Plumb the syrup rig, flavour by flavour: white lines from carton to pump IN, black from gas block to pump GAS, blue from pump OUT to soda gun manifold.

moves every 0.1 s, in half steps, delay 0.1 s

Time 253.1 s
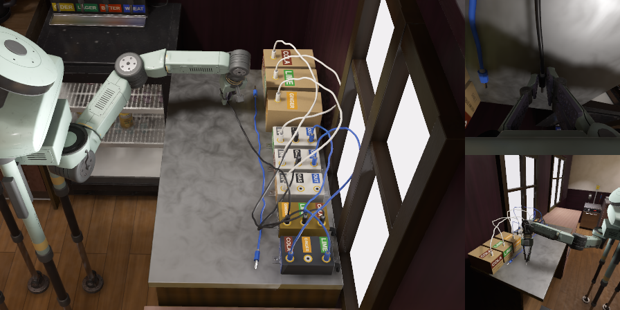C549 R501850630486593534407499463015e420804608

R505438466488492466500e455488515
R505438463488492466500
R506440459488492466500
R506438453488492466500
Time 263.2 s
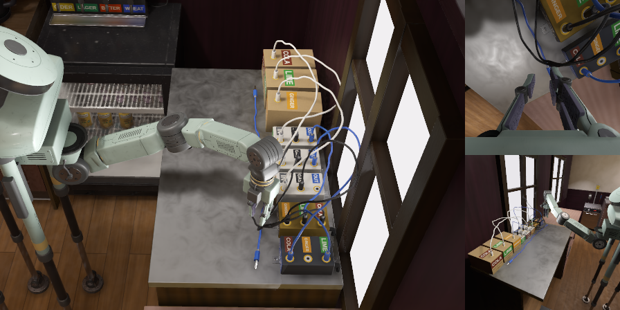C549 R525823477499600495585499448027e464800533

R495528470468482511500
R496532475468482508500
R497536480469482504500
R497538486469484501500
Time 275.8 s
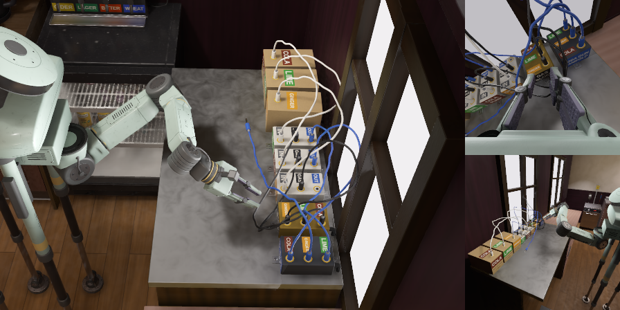C549 R521823494577564496466535413027e450803581

R498516592523524516500
R498516592526522516500
R498514589526520516500
R500516591526520519500e470510532
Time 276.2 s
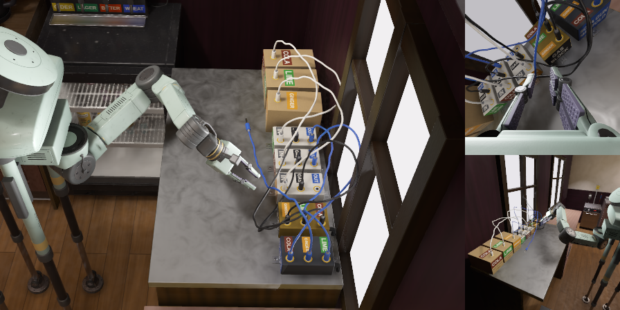C549 R520826514568573495447545428027e440807595

R500518588525518521500e477510525
R500518588526518522500
R500518588526516522500
R501516586526516522500
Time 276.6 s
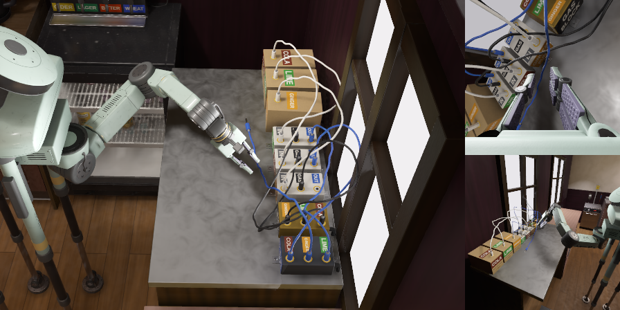C549 R520830534556583501431547446027e434808601

R501516583526514525500
R501518583525512526500
R500518582525512526500
R501518583526510528500
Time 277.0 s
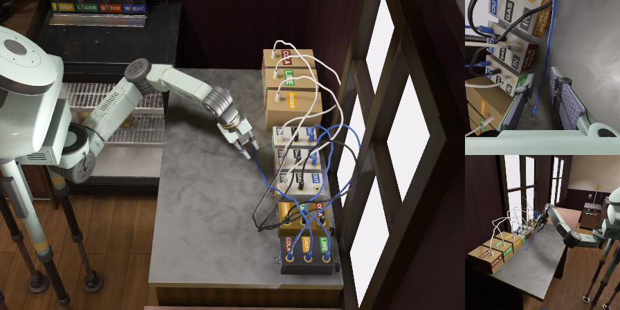C549 R520834552541591512417542463027e431806602

R502516582525510529500e502476486
R502516576522508529500
R502516576522508529500
R504516572522508529500
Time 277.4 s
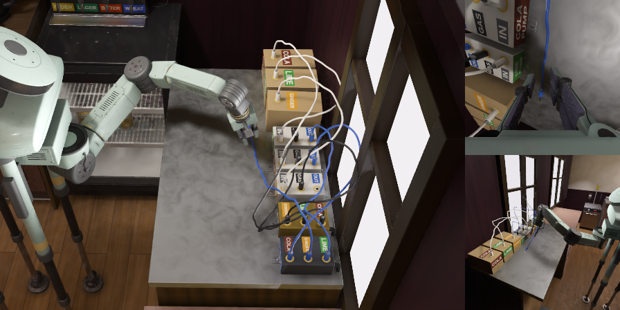C549 R520837570522594526407528476027e432802600

R502516574521506531500
R505516571519506532500
R506516566518504531500
R506516558516504526500
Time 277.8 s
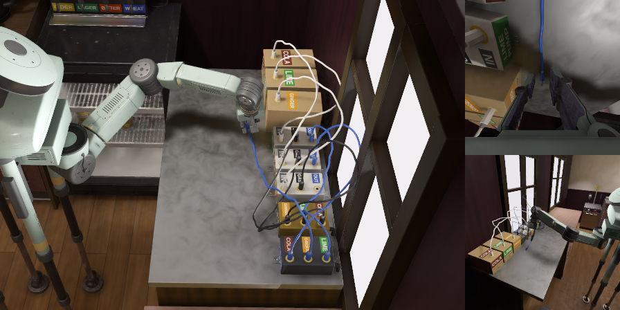C549 R521841586502592539402509484027e437801595

R503512544512502519500
R501506528509502514500
R502502516506502508500
R500502506503500503500
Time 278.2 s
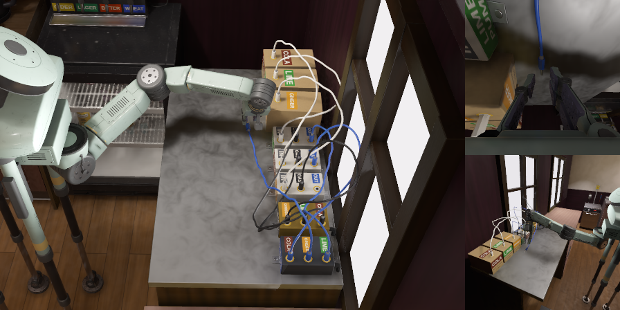C549 R522843596488588547401493486027e442802590

hold
R501500499
hold
hold
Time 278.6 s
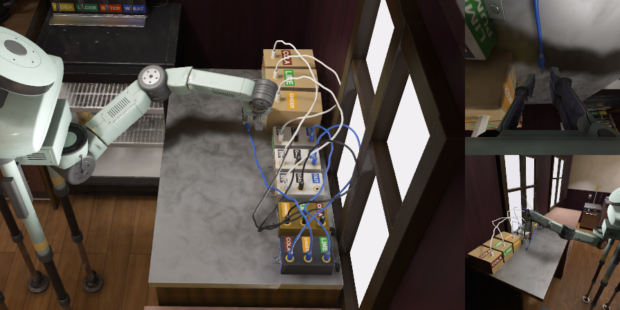C549 R522844597486587548401492486027e443802590

R500510500501500501500
R500522500504500504500
R500536497506500505500
R500546497507500507500
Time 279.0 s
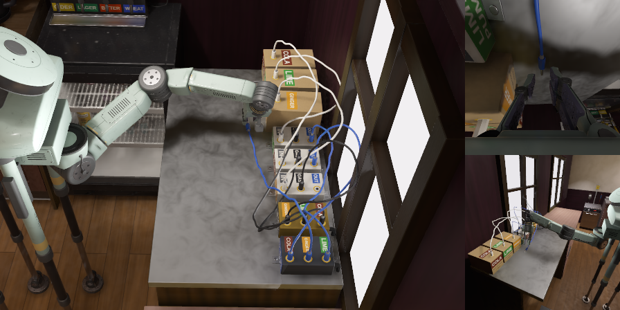C549 R522846597485586549401491486027e444803589

R499542499506500505500
R500532500
R500520500501500501500
R500510500
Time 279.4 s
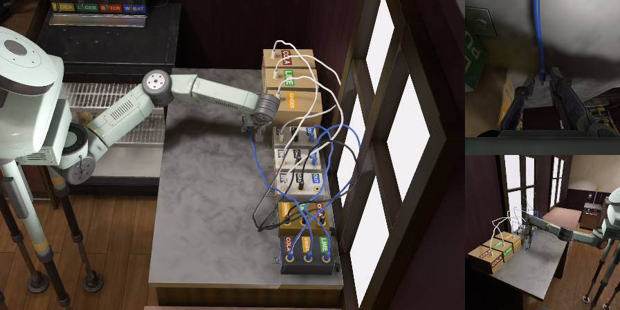C549 R522854597482583552402488485027e446807589

hold
hold
R500502500500500500473
hold
hold
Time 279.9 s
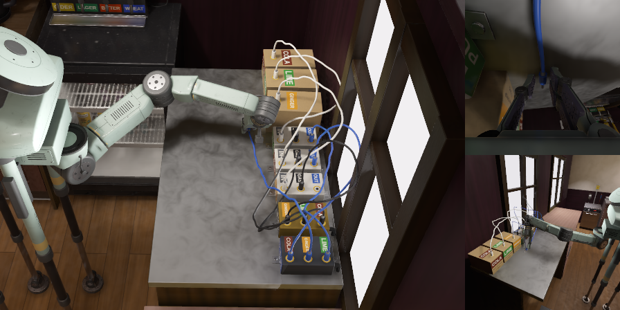C549 R522855597482583553402488485027e446807589

hold
R503502500
hold
hold
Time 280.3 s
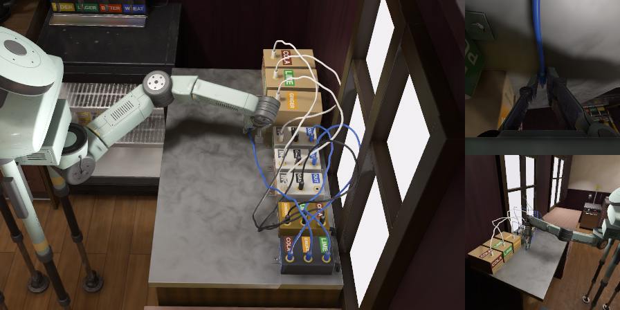C549 R522855597482583553402488485015e446807589

hold
hold
hold
R500496500499500499500
R500486500498500496500
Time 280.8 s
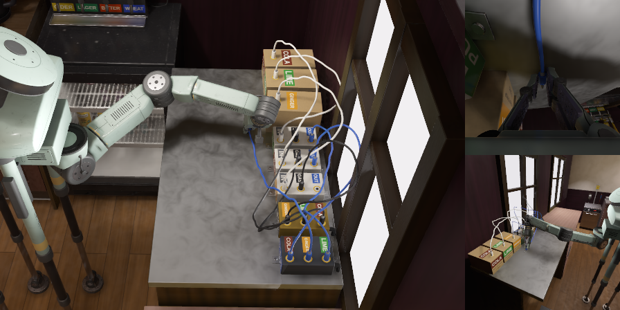C549 R522855597482583552402488485015e446807589

R497470500495498490500
R496458499492496485500
R493448499491494478500
R490440499488494472500
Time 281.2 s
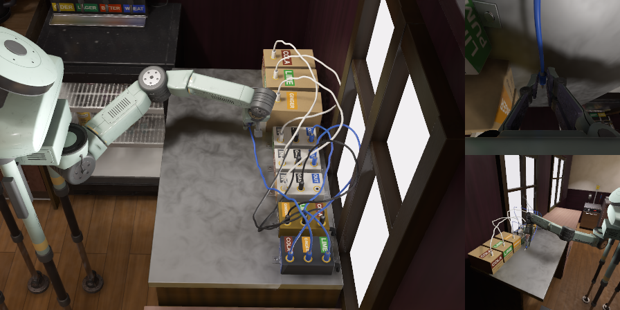C549 R521848596489586549401496484015e443804591

R486438498485494469500
R486436498484492468500
R486434498481492468500e447488535
R484434499482492469500
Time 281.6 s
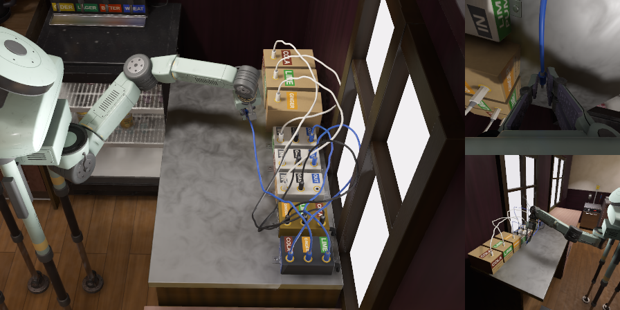C549 R518834596507592539404517478015e431798598

R483434498482490469500
R483434495481490471500
R481430493481490471500
R483430492481490471500
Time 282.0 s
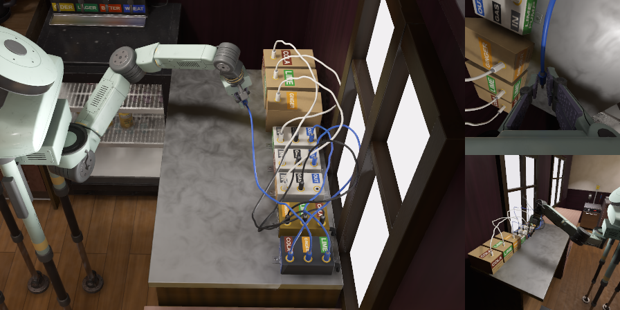C549 R515820595527592527412535467015e420796605

R483430489479492472500
R484428488479492472500
R487426482479490472500
R487424476478488474500
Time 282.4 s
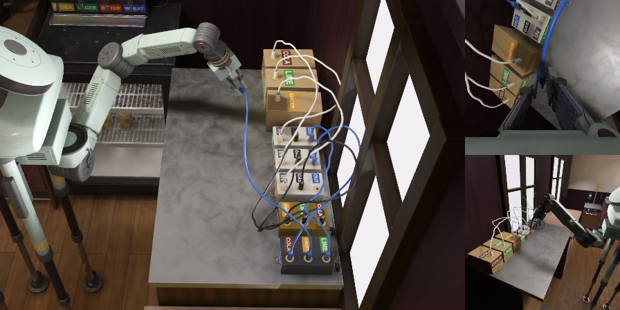C549 R511803592545588516424547455015e410795608

R489424471478490474500
R491422469478490474500
R493422461477488475500
R496420455474488475500e510502498
